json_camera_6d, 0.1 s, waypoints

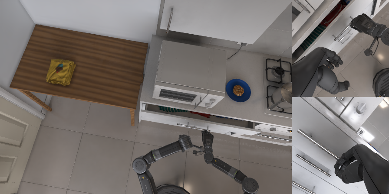R 456 286 1676, 2 -28 96, 11 -95 -28, 0, tips 16 41 123, 23 51 125, 5 46 123, -10 41 61, -22 41 55. L 259 340 1432, -11 70 71, -34 65 -68, 47, tips 15 -15 124, 21 -78 126, 4 -78 126, -13 -79 122, -28 -80 109. Base. Camera 2441, 5 -34 -94
{"right": {"position": [0.456, 0.286, 1.676], "rotation": [-0.994, -0.113, -0.012, 0.112, -0.953, -0.281], "gripper": 0.000, "thumb": [0.016, 0.041, 0.123], "index": [0.023, 0.051, 0.125], "middle": [0.005, 0.046, 0.123], "ring": [-0.010, 0.041, 0.061], "little": [-0.022, 0.041, 0.055]}, "left": {"position": [0.259, 0.340, 1.432], "rotation": [0.935, 0.313, -0.165, -0.337, 0.646, -0.685], "gripper": 0.047, "thumb": [0.015, -0.015, 0.124], "index": [0.021, -0.078, 0.126], "middle": [0.004, -0.078, 0.126], "ring": [-0.013, -0.079, 0.122], "little": [-0.028, -0.080, 0.109]}, "base": [0.000, 0.000, 0.000]}

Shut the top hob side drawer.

{"right": {"position": [0.461, 0.248, 1.690], "rotation": [-0.994, -0.113, -0.009, 0.109, -0.932, -0.347], "gripper": 0.000, "thumb": [0.017, 0.044, 0.122], "index": [0.023, 0.050, 0.125], "middle": [0.006, 0.048, 0.124], "ring": [-0.010, 0.041, 0.061], "little": [-0.021, 0.041, 0.055]}, "left": {"position": [0.259, 0.340, 1.433], "rotation": [0.935, 0.313, -0.165, -0.337, 0.646, -0.685], "gripper": 0.048, "thumb": [0.015, -0.015, 0.124], "index": [0.021, -0.078, 0.126], "middle": [0.004, -0.078, 0.126], "ring": [-0.013, -0.079, 0.122], "little": [-0.028, -0.080, 0.109]}, "base": [0.000, 0.000, 0.000]}
